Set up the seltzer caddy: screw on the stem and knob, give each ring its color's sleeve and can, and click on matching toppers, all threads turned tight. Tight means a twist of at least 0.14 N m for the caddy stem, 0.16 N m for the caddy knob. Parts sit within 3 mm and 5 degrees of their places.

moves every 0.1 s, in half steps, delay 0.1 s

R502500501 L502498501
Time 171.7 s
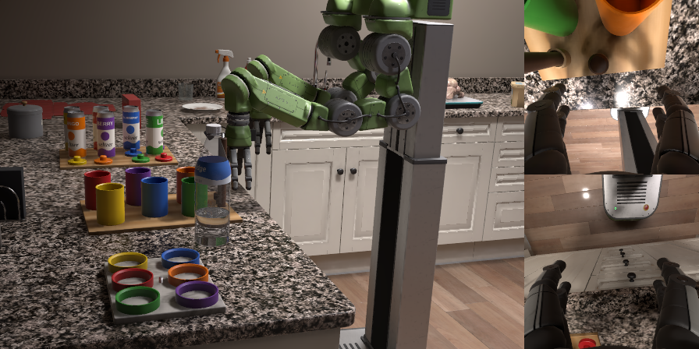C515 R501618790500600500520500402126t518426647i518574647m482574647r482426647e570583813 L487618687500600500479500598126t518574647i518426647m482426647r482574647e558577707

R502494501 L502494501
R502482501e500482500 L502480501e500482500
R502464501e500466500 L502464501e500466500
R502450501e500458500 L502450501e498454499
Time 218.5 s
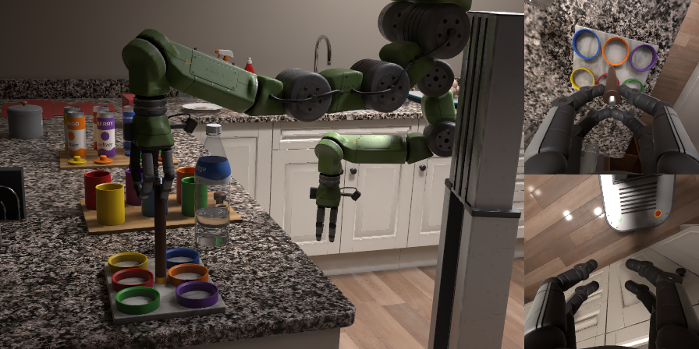C515 R552662703500600500484500401040t518472647i518528646m482528646r482472646e628588700 L451588548501600500527500404016t519516646i518484646m482493643r482506643e520544576

L500496518500618500500i501518492m500505497r500494497
Re500498500 L504496518500618500500e499524508
L508496517500620502500e503526506
Re500500500 L511496515500618500500e509512507
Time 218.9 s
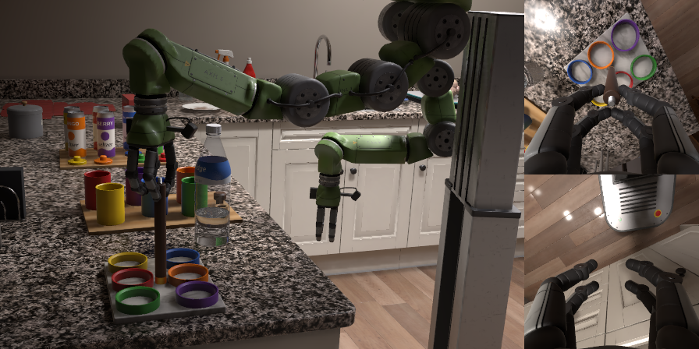C515 R552662703500600500484500401040t518472647i518528646m482528646r482472646e628588700 L451588552500600500445500416016t519516646i518484646m482493642r482505642e520549577

Re500504500 L513498513500616500500t500488495i501520491m500507497r500493496e513496509
L513496511500602500500i501520491e513492507
Re498496500 L513496509500582500500i501520492r500493497e512492505
L508496505500548500500i501520491
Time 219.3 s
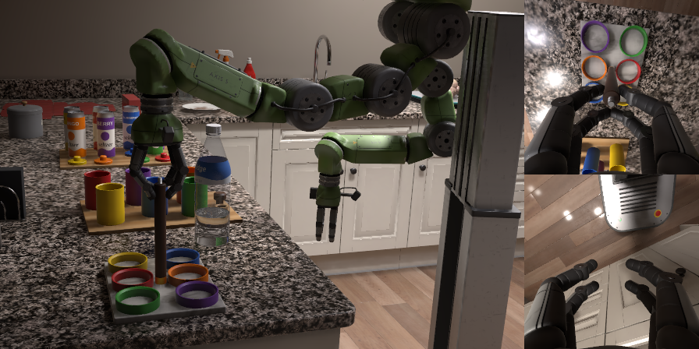C515 R551662703500600500484500401040t518472647i518528646m482528646r482472646e628587700 L454588553500600500402500479016t519516646i518484646m482493642r482505642e523548579

L504496504
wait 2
Lt500494498i501511497m500504499r500496499
Lt500499500i500500501m500501500r500499500
Lt500501500i500499500m500499500r500501500
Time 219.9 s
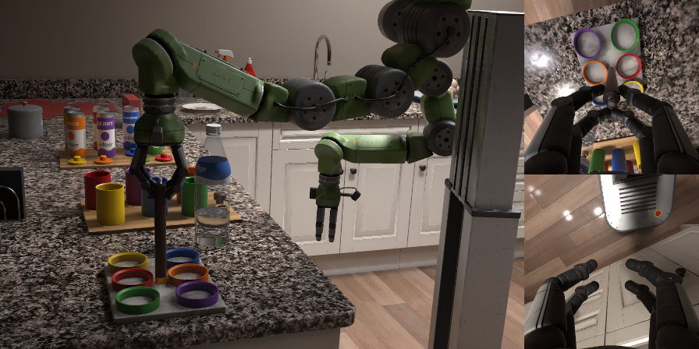C515 R551662703500600500484500401040t518472647i518528646m482528646r482472646e628587700 L454588554500600500400500493017t519516646i518483647m482493643r482505643e523548579

Lt500502499i500499499m500498499r500502499
Lt500502500i500499499m500498500r500502500
Lt500503500i500498499m500497500r500503500
Lt500508500i500492499m500488502r500513502
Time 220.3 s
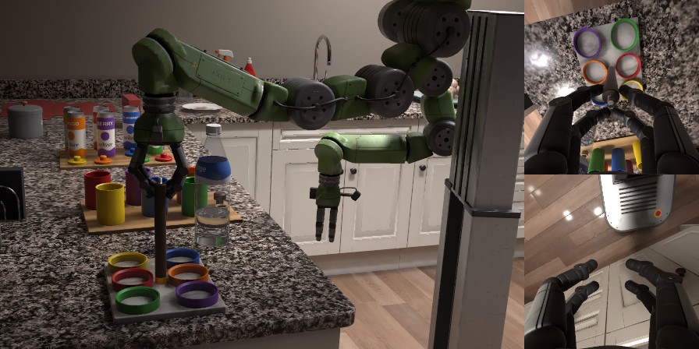C515 R551662703500600500484500401040t518472647i518528646m482528646r482472646e628587700 L454587554500600500400500492021t519518646i518481647m482491642r482507642e523548579

Li500491500m500486503r500515503
Lt500505500i500495500m500488503r500514503
Lm500492502
Lr500505501
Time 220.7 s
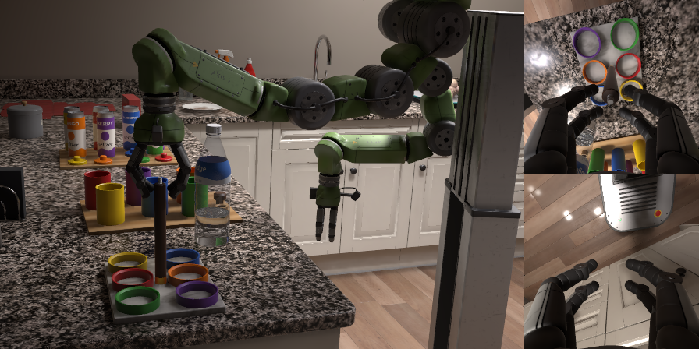C515 R551662703500600500484500401040t518472647i518528646m482528646r482472646e628587700 L454587554500600500400500492037t519526646i518473646m482478645r482521645e523548579

hold
hold
Re498502500 L502474502m500501500r500499500e500476500
Re498504500 L502450504t500495499i500507499m500507499r500492499e498452500
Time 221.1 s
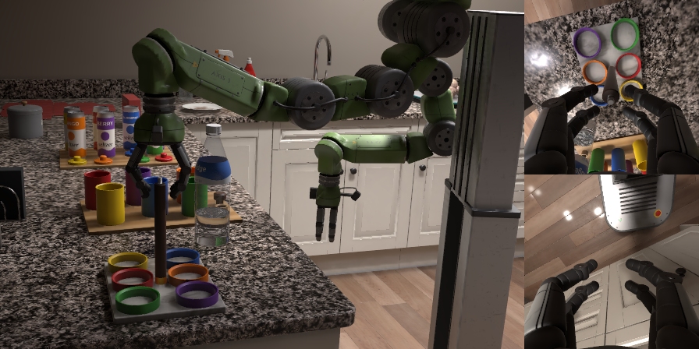C515 R551662703500600500484500401040t518472647i518528646m482528646r482472646e628587700 L454587554500600500400500492037t519526646i518473646m482474646r482526646e523548579

Re498506500 L497444514500494500500t500499500i500501500m500501500r500499500e495442506
Re498506500 L489452529500488500500t500496499i500505499m500505499r500495499e493446513
Re498506500 L473454558500480500500t500501501i500499501m500498501r500503501e482442524
L458450582502472500500
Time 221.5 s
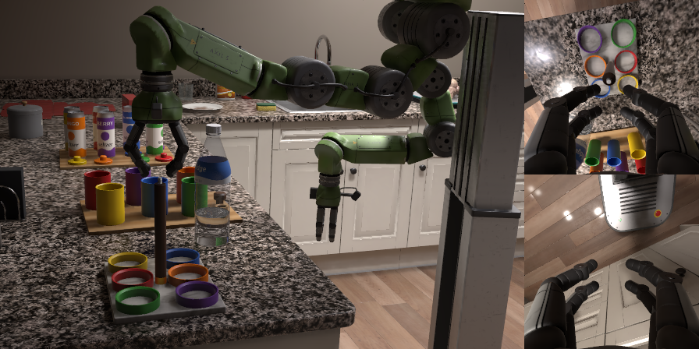C515 R552662703500600500484500401040t518472647i518528646m482528646r482472646e628588700 L451575560500600500401500484030t519523646i518477646m482478646r482521646e522535582

L448452604502468500500m500497501
L445454611500466502500
L449462616502466502500
L455464620502466502500e465452555
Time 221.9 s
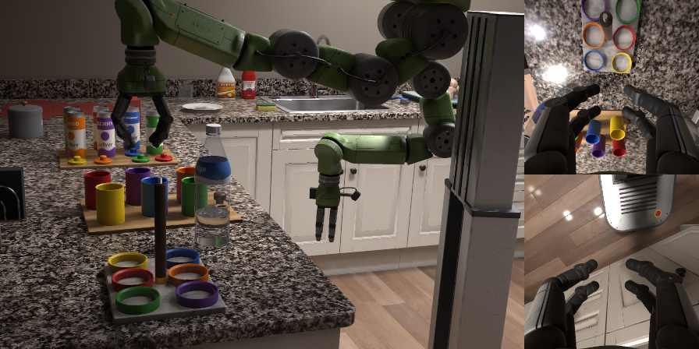C515 R551662703500600500484500401040t518472647i518528646m482528646r482472646e628589700 L441567579500600500407500464033t519524647i518476647m482476647r482524647e516525589

L464470623502466502500e468462559
L472476626502466502500e474476562
L486486627502466502500
L500492631502466502500
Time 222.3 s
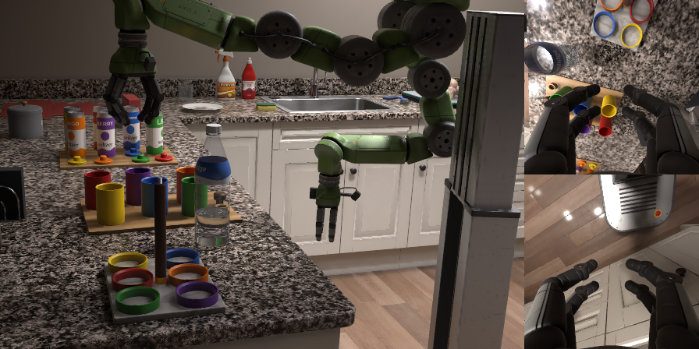C515 R552662703500600500484500401040t518472647i518528646m482528646r482472646e628588700 L433562605499600501419500442033t519524647i518476647m482476647r482524647e510516602

Re498502500 L518500630502466502500e512512565
L534508628502466502500e520528564
L549518621502466502500
L557520616502464500500
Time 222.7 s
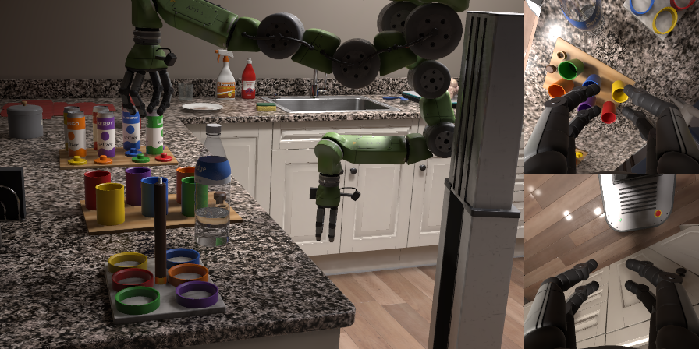C515 R551662704500600500484500401040t518472647i518528646m482528646r482472646e628589700 L437563633497600501436499423033t519524647i518476647m482476647r482524647e512518616

L568528609500464498500e543532552
Re498496500 L577532602500466498500
L583540596500466498500e552546543
Re498496500 L586542590500464498500e553548537
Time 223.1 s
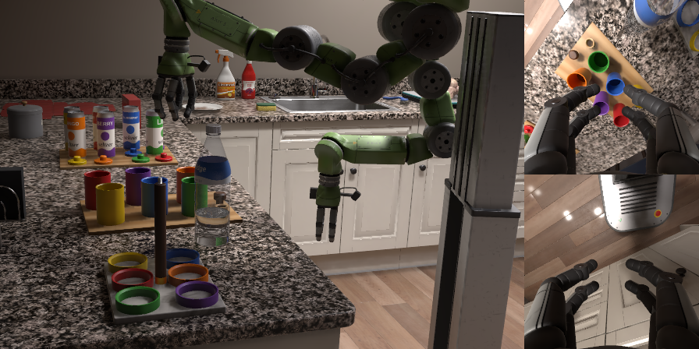C515 R551662704500600500484500401040t518472647i518528646m482528646r482472646e628588700 L453570658497600500460499408033t519524647i518476647m482476647r482524647e524527629

L589554583500464496500
L583558574500464498500
L573584557500460498500
L556600543502456498500
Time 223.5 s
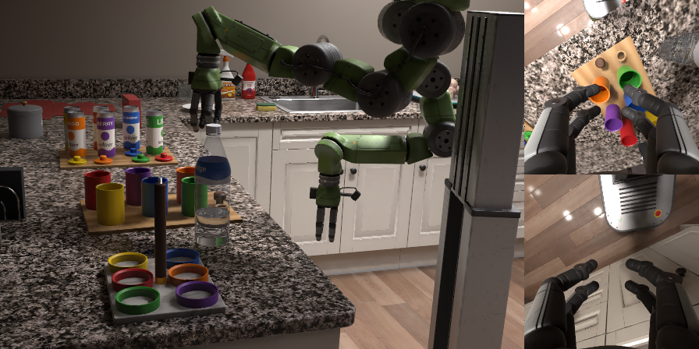C515 R552662704500600500484500401040t518472647i518528646m482528646r482472646e628588700 L470584674498600499486499401033t519524647i518476647m482476647r482524647e536537635

L538610528502456496500
L523608514500456498500
L512606505500456498500
L508596503502458500500
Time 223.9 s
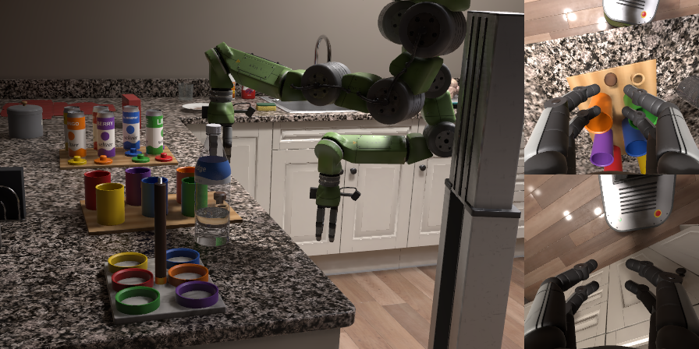C515 R551662704500600500484500401040t518472647i518528646m482528646r482472646e628588700 L476604678500600499515499401033t519524647i518476647m482476647r482524647e539545636

L506576501502466500500
L504552498502478502500
L502524498502488502500
hold
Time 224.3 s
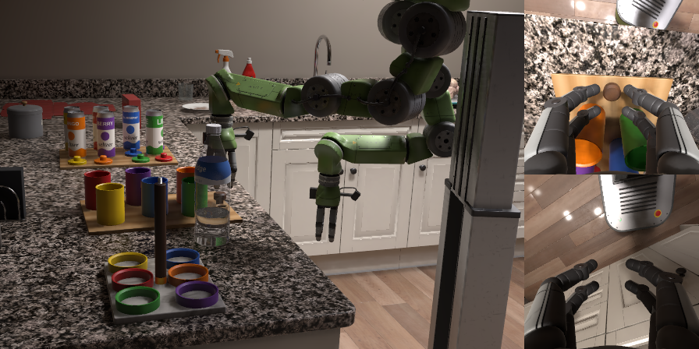C515 R551662704500600500484500401040t518472647i518528646m482528646r482472646e628588700 L476619679500600499536499407033t519524647i518476647m482476647r482524647e540552636

hold
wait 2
L500498496
hold
hold
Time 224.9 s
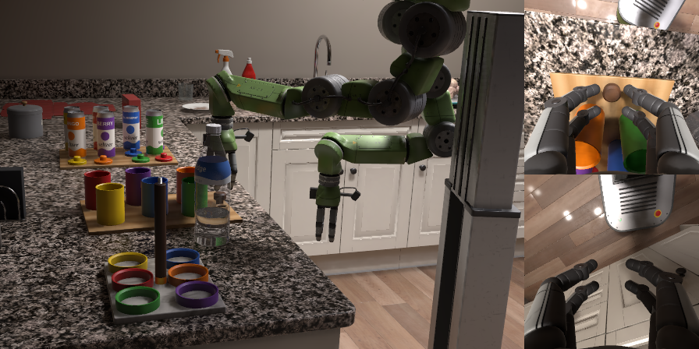C515 R551662704500600500484500401040t518472647i518528646m482528646r482472646e628588700 L476619679500600500537500407033t519524647i518476647m482476647r482524647e540553636

hold
L502518498
L502536498e496518502
Re500500500 L502540496e496522502
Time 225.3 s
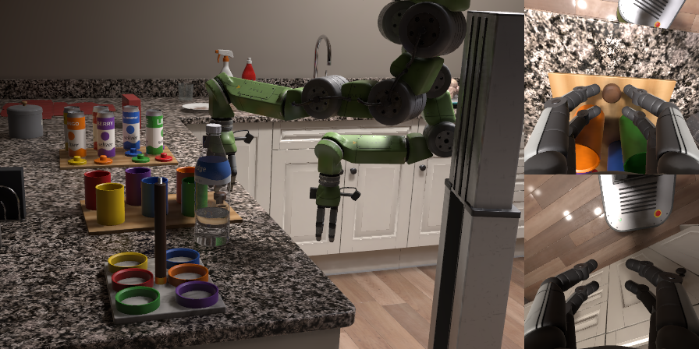C515 R552662704500600500484500401040t518472647i518528646m482528646r482472646e628588700 L476622679500600500537500407033t519524647i518476647m482476647r482524647e540553636

L500530498e498516502
L500516498e498508502
hold
hold
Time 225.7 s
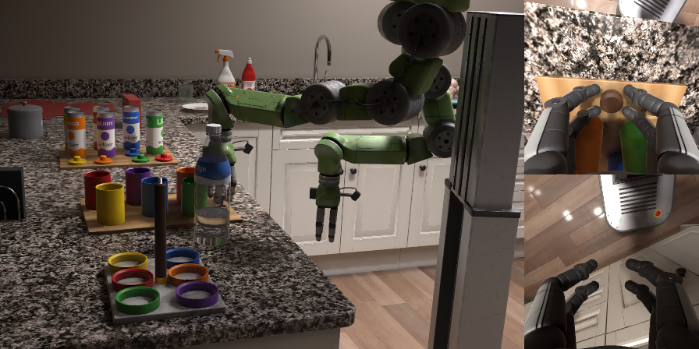C515 R551662704500600500484500401040t518472647i518528646m482528646r482472646e628589700 L476628678500600500537500407033t519524647i518476647m482476647r482524647e540556636

hold
Lt500497500i500503500m500503500r500497500
Lt500495500i500505500m500505500r500495500
Lt500495500i500505500m500505500r500495500
Lt500495500i500505500m500505500r500495500
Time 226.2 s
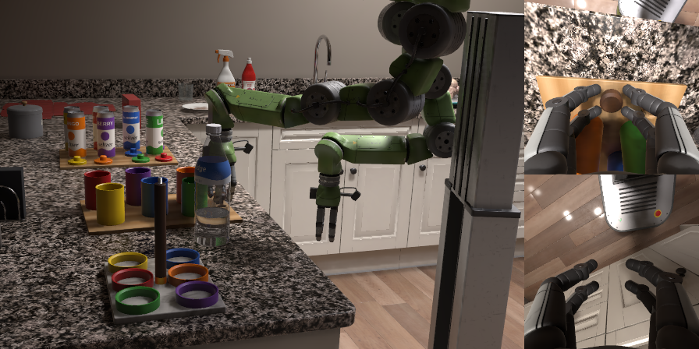C515 R552662704500600500484500401040t518472647i518528646m482528646r482472646e628589700 L476627678500600500537500407028t519522647i518478647m482478647r482522647e540556636

Lt500495500i500505500m500505500r500495500
Lt500495500i500505500m500505500r500495500
Lt500495500i500505500m500505500r500495500
Lt500495500i500505500m500502500r500495500
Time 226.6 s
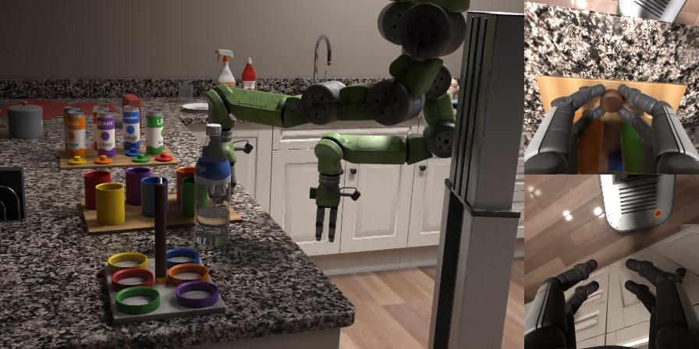C515 R551662704500600500484500401040t518472647i518528646m482528646r482472646e628589700 L476627678500600500537500407016t519515647i518484647m482484647r482516647e540556636

Lt500499500i500501500r500499500
Lt499496498i500506497m500507497r500494497
Lt499494497i500509496m500510496r500491496
hold
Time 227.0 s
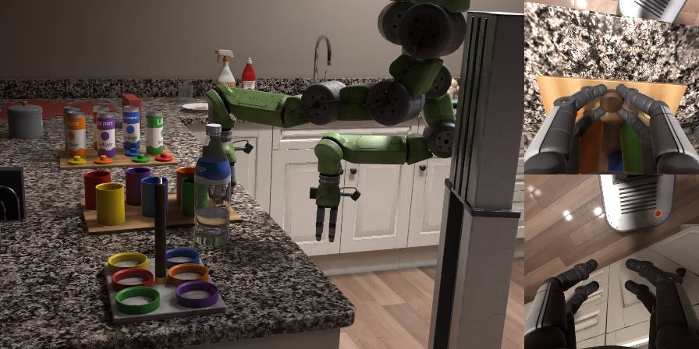C515 R552662704500600500484500401040t518472647i518528646m482528646r482472646e628589700 L476627678500600500537500407012t519513647i518486647m482485647r482514647e540556636

hold
L502468498t500498499i500504499m500504499r500496499
L502436498t500501500i500500501m500499500r500501500
L502402500i500499500
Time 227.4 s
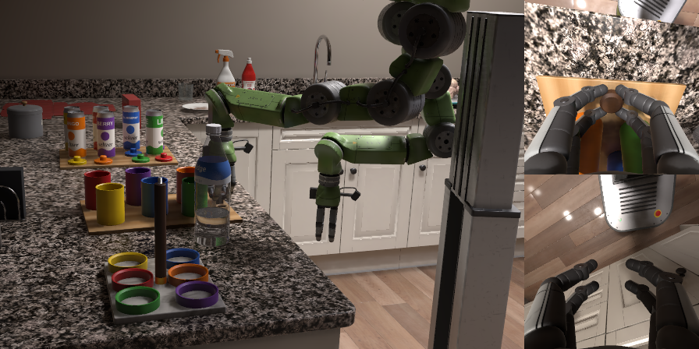C515 R551662704500600500484500401040t518472647i518528646m482528646r482472646e628589700 L476625678500600500537500407010t519513646i518487646m482486646r482513646e540556636

L500382498500498498500
L496368498500484496500e486436505
Re498498500 L492366497500470496500e479430506
L488366495502462496500e475430506
